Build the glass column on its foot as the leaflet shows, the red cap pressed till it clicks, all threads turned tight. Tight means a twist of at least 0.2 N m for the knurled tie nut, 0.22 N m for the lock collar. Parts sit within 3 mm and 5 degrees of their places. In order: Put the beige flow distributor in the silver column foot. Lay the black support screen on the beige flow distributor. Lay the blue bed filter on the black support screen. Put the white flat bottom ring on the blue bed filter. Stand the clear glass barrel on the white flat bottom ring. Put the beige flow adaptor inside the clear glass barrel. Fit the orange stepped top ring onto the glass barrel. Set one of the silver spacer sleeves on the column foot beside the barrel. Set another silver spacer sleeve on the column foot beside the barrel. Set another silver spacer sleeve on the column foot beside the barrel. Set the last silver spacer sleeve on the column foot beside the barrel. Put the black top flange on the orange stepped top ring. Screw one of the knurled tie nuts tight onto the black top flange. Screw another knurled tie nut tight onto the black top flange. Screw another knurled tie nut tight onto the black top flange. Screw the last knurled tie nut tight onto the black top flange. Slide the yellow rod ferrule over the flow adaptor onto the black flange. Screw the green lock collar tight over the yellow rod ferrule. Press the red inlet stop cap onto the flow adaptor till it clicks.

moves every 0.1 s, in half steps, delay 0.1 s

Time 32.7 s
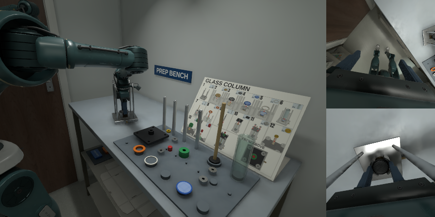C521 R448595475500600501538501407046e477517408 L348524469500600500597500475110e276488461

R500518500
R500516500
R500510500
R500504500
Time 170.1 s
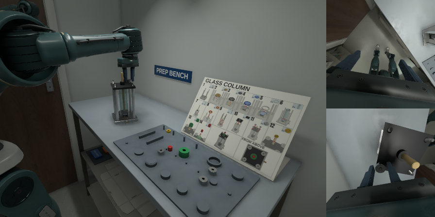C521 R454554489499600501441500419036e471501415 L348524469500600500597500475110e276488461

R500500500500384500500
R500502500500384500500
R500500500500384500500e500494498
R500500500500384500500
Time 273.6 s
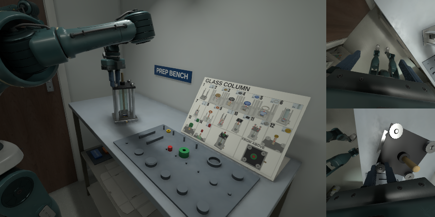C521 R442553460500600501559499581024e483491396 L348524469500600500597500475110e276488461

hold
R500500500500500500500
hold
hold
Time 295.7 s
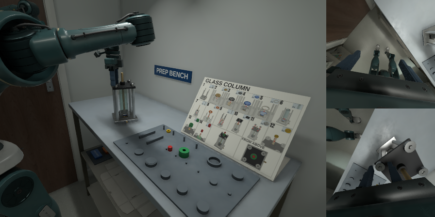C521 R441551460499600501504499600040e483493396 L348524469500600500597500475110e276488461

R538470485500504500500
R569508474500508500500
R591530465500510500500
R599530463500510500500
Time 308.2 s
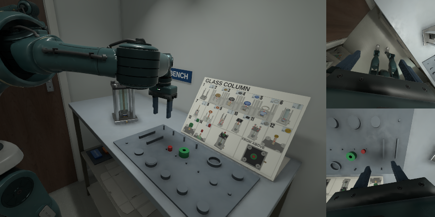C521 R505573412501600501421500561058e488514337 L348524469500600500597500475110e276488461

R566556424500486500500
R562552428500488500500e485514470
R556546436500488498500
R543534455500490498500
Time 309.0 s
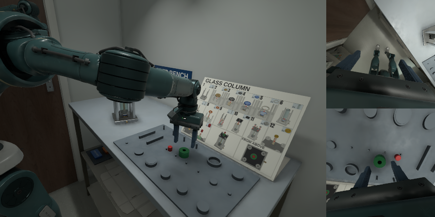C521 R525591388501600501412500548058e483517327 L348524469500600500597500475110e276488461

hold
hold
R500510500
R500522498
R500534500
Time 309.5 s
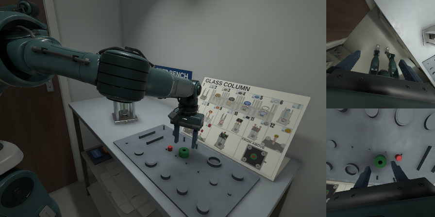C521 R525592388501600501412500547058e484517327 L348524469500600500597500475110e276488461

R498540500
R500536500
R500528498
R500514500
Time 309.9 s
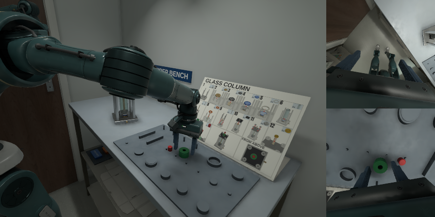C521 R525599388501600501412500547058e485516330 L348524469500600500597500475110e276488461

hold
hold
R500500500500500500460
R500500500500500500460
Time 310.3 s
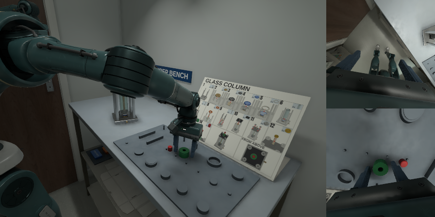C521 R525601388501600501412500547058e485516330 L348524469500600500597500475110e276488461

R500500500500500500460
R500500500500500500460
R500500500500500500460
hold
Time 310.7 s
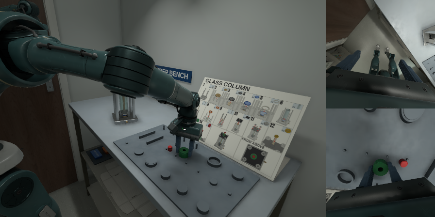C521 R525601388501600501412500547039e485516330 L348524469500600500597500475110e276488461

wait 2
R500490500
R500476502
R494454506
R485438517500496500500
R465434537500484500500
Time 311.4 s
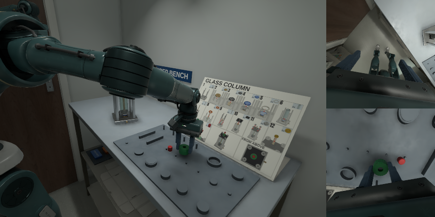C521 R525596388501600501412500547039e484516329 L348524469500600500597500475110e276488461

R448438560498472500500
R438444572498468500500e513498528
R436448574500468500500
R436448574502468502500
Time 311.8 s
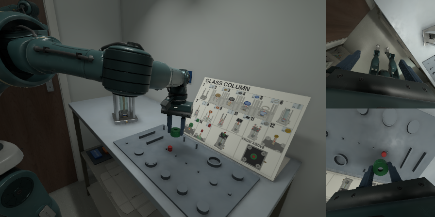C521 R515583399501600500405501532039e485515330 L348524469500600500597500475110e276488461

R436446572500468502500
R436446572500468500500
R436448574500468500500
R436448572500468500500
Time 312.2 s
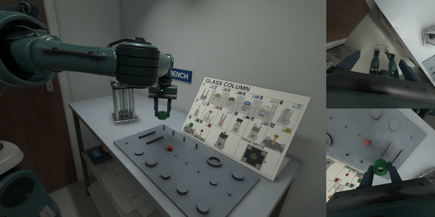C521 R501571415501600501400501509039e489512340 L348524469500600500597500475110e276488461

R436446574500468502500
R436448574500468502500
R436448574500468500500e507468576
R436446574500468500500e501458582
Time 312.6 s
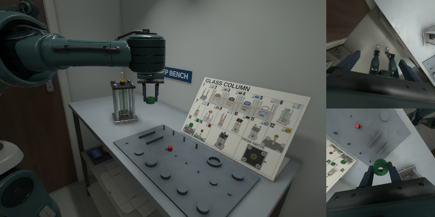C521 R488560430500600501401500485039e492507354 L348524469500600500597500475110e276488461

R436446572500468500500e495458584
R436448572500468500500
R436448574502468502500
R436446574502468502500
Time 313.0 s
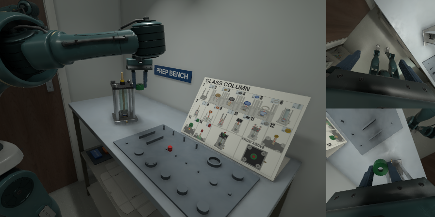C521 R474549446500600500407500462039e491499372 L348524469500600500597500475110e276489461

R436448574500468500500
R436448574500468500500
R436452572500468500500
R442468566502472500500
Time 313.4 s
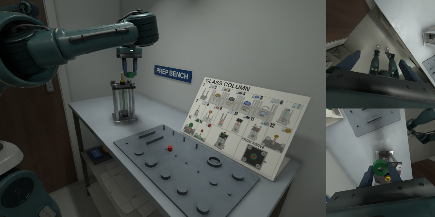C521 R460538461499600500419500442039e485492390 L348524469500600500597500475110e276489461

R450486558502476500500
R465500541500484500500
R479506527500490500500
R490506510
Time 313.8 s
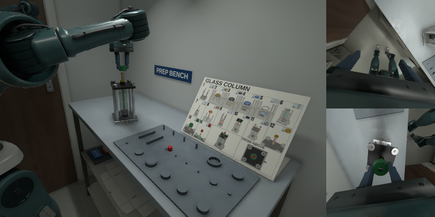C521 R449534473500600500430500428039e478488403 L348524469500600500597500475110e276489461

hold
R500500500
hold
hold
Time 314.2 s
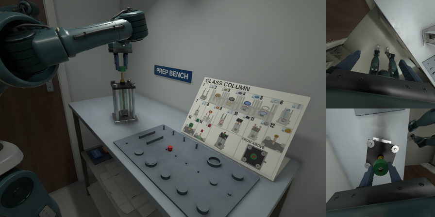C521 R448534475499600501432500427039e477489405 L348524469500600500597500475110e276489461

R500504500
R500508500
R500512500
R500512500e502498498
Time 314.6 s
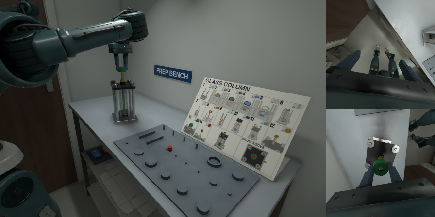C521 R448536475499600501432500427039e477489405 L348524469500600500597500475110e276489461

R500512500
R500510500
R500512500
R500512500
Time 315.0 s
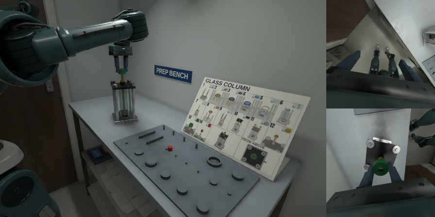C521 R448538475499600501432500427039e477489405 L348524469500600500597500475110e276488461

R500512498
R500510498
R500510500
R500510502
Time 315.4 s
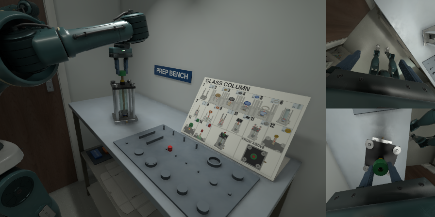C521 R448540475499600501432500427039e477490405 L348524469500600500597500475110e276488461

R500510500
R498510500
hold
R500502500
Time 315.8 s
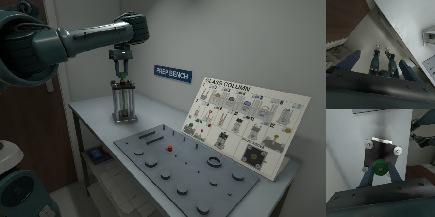C521 R448543475499600501432500427039e478491405 L348524469500600500597500475110e276488461

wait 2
R500508500
R500518500
R500524500
R500524500
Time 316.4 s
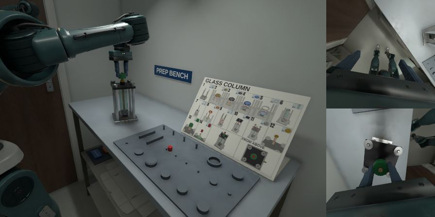C521 R448545475499600501432500427039e478492405 L348524469500600500597500475110e276488461

R500522500
R500518500
R500510500
R500504500
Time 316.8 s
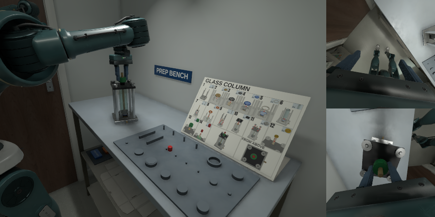C521 R447549475499600501432500427039e478494405 L348524469500600500597500475110e276488461

hold
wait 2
R500502502500506500500
R500502502500544500500
R500502502500584500500
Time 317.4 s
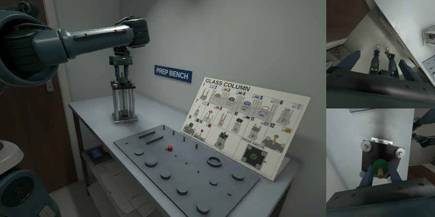C521 R448550475499600500428500430039e478494405 L348524469500600500597500475110e276488461

R500502502500606500500e498488498
R500502500500612500500
R500502500500610500500
R500502500500610500500
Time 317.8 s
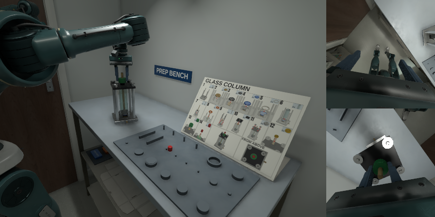C521 R448550475499600501400499499039e478492405 L348524469500600500597500475110e276488461

R500502500500610500500
R500502500498612500500e496488500
R498502500498612500500
R498502500498610500500
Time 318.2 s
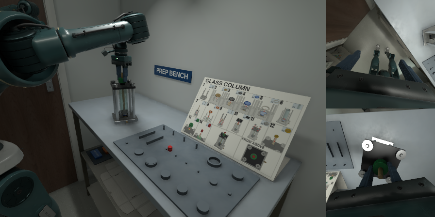C521 R448550475499600501430499572039e478491404 L348524469500600500597500475110e276488461

R498502502498610500500
R498502502498610500500
R498502502498612500500e494486502
R498500502498612500500
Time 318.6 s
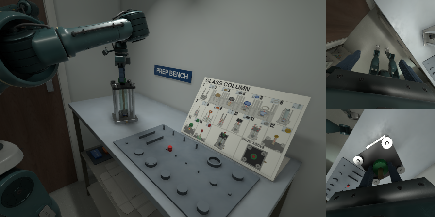C521 R448550475499600501503499600039e477489404 L348524469500600500597500475110e276488461

R498500502498610500500
R498500502498602500500
R498500502498566502500
R498500502498526502500
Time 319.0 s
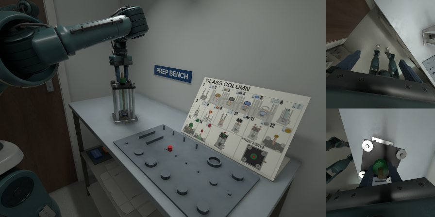C521 R448550475500600501570499571039e477487404 L348524469500600500597500475110e276488461

hold
hold
R500500502500500500500
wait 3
R500500500500500500500
hold
hold
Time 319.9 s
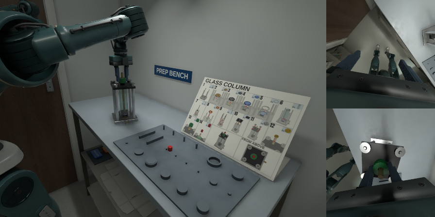C521 R448550475500600501574499567039e476487404 L348524469500600500597500475110e276488461

hold
R500500500500500500510
R500500500500500500509
hold
hold
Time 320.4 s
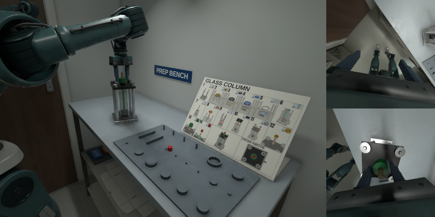C521 R448550475500600501574499567048e477487404 L348524469500600500597500475110e276488461

hold
R500500500498470502500
R498500502498426502500
R498502502500396500500
R500500502502388500500
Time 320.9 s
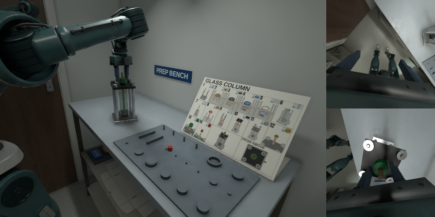C521 R448550475499600500555500583048e477488404 L348524469500600500597500475110e276488461

R500500500500388500500
R500500500500386500500e502506500
R500500502502388500500
R500500500502386500500
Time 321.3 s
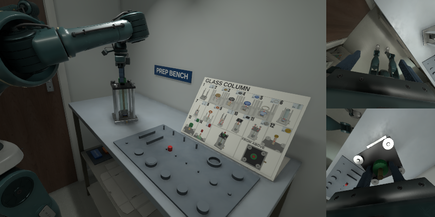C521 R448550475499600500478499597048e477490405 L348524469500600500597500475110e276488461

R500500500500386500500
R500500500500386500500
R500500500500386500500e500502500
R500500500500386500500
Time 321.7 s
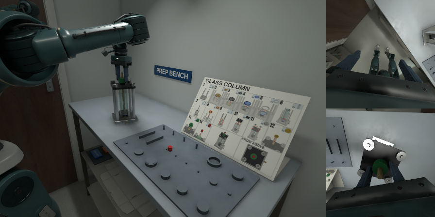C521 R447550475499600501413499550048e478492405 L348524469500600500597500475110e276488461

R500498500500386500500
R500502500500388500500
R502500500500386502500
R502500500500388502500
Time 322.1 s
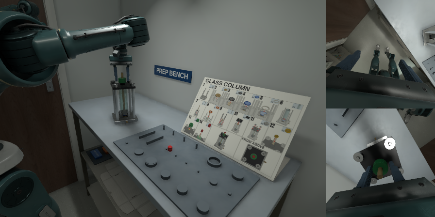C521 R447550475500600501405500470048e478494405 L348524469500600500597500475110e276488461

R500500500502388500500e502502498
R500500500502388500500
R500500500500386500500
R500500500500388500500
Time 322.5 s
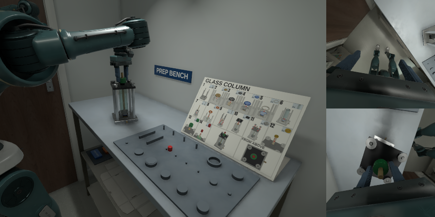C521 R448550475499600501457501410048e478495405 L348524469500600500597500475110e276488461

R500500500500386500500
R500500500500386500500e500502500
R500500500500386500500
R500500500500388500500
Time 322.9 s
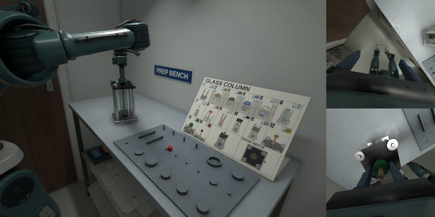C521 R448550475499600501537501407048e479497405 L348524469500600500597500475110e276488461

R500500500500388500500
R500500500500388500500
R500500500500386500500e500500500
R500500500500386500500
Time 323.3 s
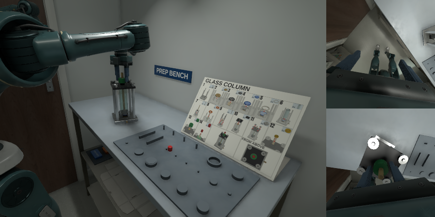C521 R448550475499600501593501464048e479498405 L348524469500600500597500475110e276488461

R500500500500416500500
R500500500500460500500
hold
R500500500500500500460
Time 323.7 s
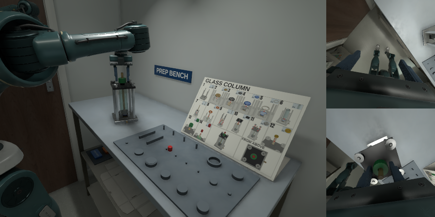C521 R448550475499600501598500522048e479498405 L348524469500600500597500475110e276488461

R500500500500500500460
R500500500500500500460
R500500500500500500490
R500500500500502500490
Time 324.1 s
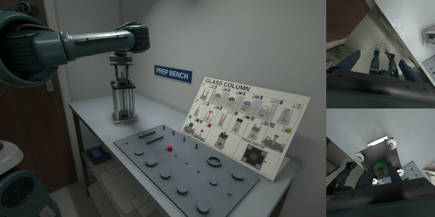C521 R448550475499600501598500522039e479498405 L348524469500600500597500475110e276488461

R500500500500530500490
R500500500500572500500
R500500500500602500500
R500500500500612500500e498488500
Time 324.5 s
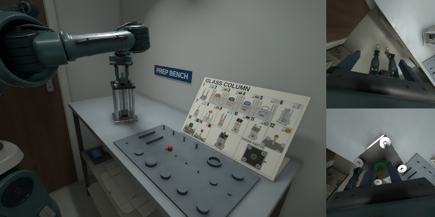C521 R448550475499600501599501488039e479498405 L348524469500600500597500475110e276488461

R500500500500614500500
R500500500500614500500
R500500500500614500500
R498500500500614500500
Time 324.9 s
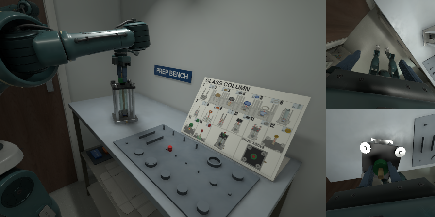C521 R448550475500600501559501419039e479497405 L348524469500600500597500475110e276488461

R498500502500614500500
R498500502498614500500e498488498
R498500502500614500500
R498500502500614500500
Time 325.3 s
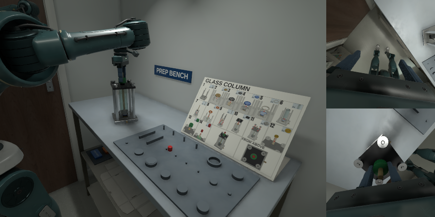C521 R448550475500600501480501402039e479496405 L348524469500600500597500475110e276488461

R498500502498614500500
R498500502500612500500
R498500502500614502500e498490500
R498500502500614502500
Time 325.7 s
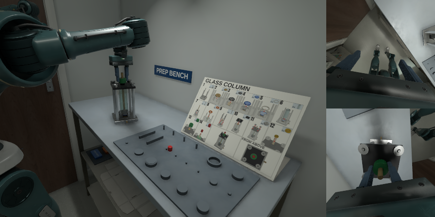C521 R448550474500600501415500448039e478495405 L348524469500600500597500475110e276488461

R500500504500614500500
R500500504500614500500
R500500504500616500500
R500500504500616500500e496486500
